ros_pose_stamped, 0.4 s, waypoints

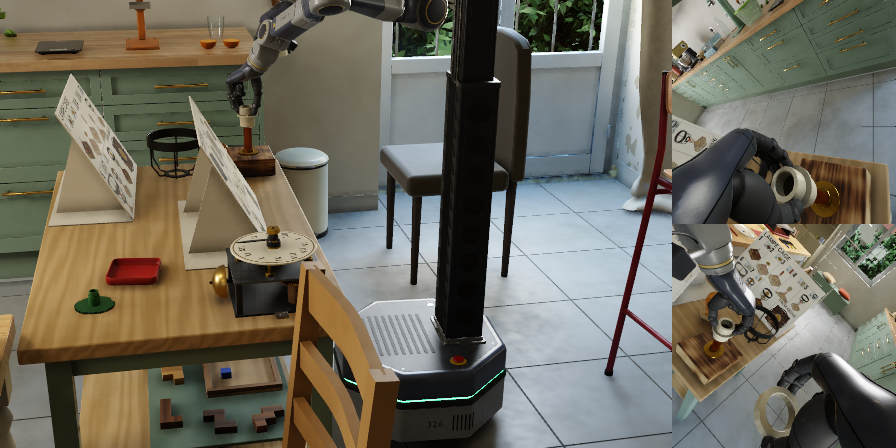R 414 -159 1091, 0 0 -100, 94 34 0, 53, tips 15 11 124, 24 78 125, 6 79 125, -10 43 56, -22 42 50. L 506 36 972, 0 1 -100, -73 69 1, 33, tips 16 -23 124, 24 -72 126, 6 -70 124, -10 -42 56, -22 -41 52. Base. Camera 577 2427 1576, -12 -92 -36, -99 13 1
right_pose: {position: {x: 0.4136, y: -0.1586, z: 1.0915}, orientation: {x: 0.573, y: 0.819, z: -0.001, w: 0.001}}
right_gripper: {position: 0.0529}
right_thumb: {thumb_x: 0.0148, thumb_y: 0.0106, thumb_z: 0.1243}
right_index: {index_x: 0.0236, index_y: 0.0784, index_z: 0.1252}
right_middle: {middle_x: 0.0060, middle_y: 0.0785, middle_z: 0.1253}
right_ring: {ring_x: -0.0105, ring_y: 0.0432, ring_z: 0.0557}
right_little: {little_x: -0.0221, little_y: 0.0419, little_z: 0.0505}
left_pose: {position: {x: 0.5059, y: 0.0365, z: 0.9724}, orientation: {x: -0.395, y: 0.919, z: 0.005, w: 0.001}}
left_gripper: {position: 0.0331}
left_thumb: {thumb_x: 0.0159, thumb_y: -0.0229, thumb_z: 0.1241}
left_index: {index_x: 0.0238, index_y: -0.0722, index_z: 0.1257}
left_middle: {middle_x: 0.0064, middle_y: -0.0698, middle_z: 0.1245}
left_ring: {ring_x: -0.0099, ring_y: -0.0421, ring_z: 0.0564}
left_little: {little_x: -0.0216, little_y: -0.0406, little_z: 0.0517}
base: {forward: 0.0000, left: 0.0000, turn_left: 0.000}

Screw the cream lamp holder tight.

right_pose: {position: {x: 0.4142, y: -0.1586, z: 1.0914}, orientation: {x: 0.573, y: 0.819, z: -0.001, w: 0.001}}
right_gripper: {position: 0.0379}
right_thumb: {thumb_x: 0.0168, thumb_y: 0.0339, thumb_z: 0.1205}
right_index: {index_x: 0.0224, index_y: 0.0667, index_z: 0.1233}
right_middle: {middle_x: 0.0059, middle_y: 0.0668, middle_z: 0.1224}
right_ring: {ring_x: -0.0107, ring_y: 0.0435, ring_z: 0.0556}
right_little: {little_x: -0.0215, little_y: 0.0411, little_z: 0.0510}
left_pose: {position: {x: 0.5066, y: 0.0372, z: 0.9698}, orientation: {x: -0.198, y: 0.980, z: 0.004, w: 0.000}}
left_gripper: {position: 0.0182}
left_thumb: {thumb_x: 0.0171, thumb_y: -0.0487, thumb_z: 0.1168}
left_index: {index_x: 0.0222, index_y: -0.0574, index_z: 0.1222}
left_middle: {middle_x: 0.0061, middle_y: -0.0608, middle_z: 0.1217}
left_ring: {ring_x: -0.0100, ring_y: -0.0422, ring_z: 0.0560}
left_little: {little_x: -0.0211, little_y: -0.0406, little_z: 0.0518}
base: {forward: 0.0000, left: -0.0001, turn_left: 0.000}
